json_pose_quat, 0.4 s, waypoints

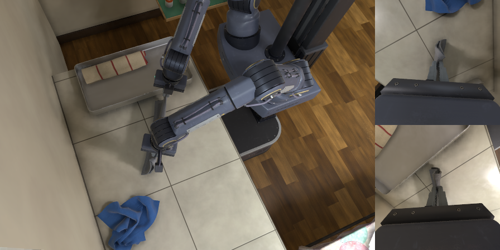R 492 38 147, 11 -7 -99, -85 51 -13, 4. L 616 247 148, 11 -7 -99, 85 -51 13, 5. Base. Camera 714 575 1230, -21 -33 -92, -92 39 7
{"right": {"position": [0.492, 0.038, 0.147], "rotation": [0.033, -0.494, 0.867, -0.058], "gripper": 0.004}, "left": {"position": [0.616, 0.247, 0.148], "rotation": [0.060, 0.868, 0.492, 0.031], "gripper": 0.005}, "base": [0.000, 0.000, 0.000]}

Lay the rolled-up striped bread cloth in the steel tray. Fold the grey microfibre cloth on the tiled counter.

{"right": {"position": [0.408, 0.088, 0.067], "rotation": [0.104, -0.485, 0.850, -0.177], "gripper": 0.006}, "left": {"position": [0.531, 0.297, 0.068], "rotation": [0.179, 0.849, 0.487, 0.098], "gripper": 0.007}}
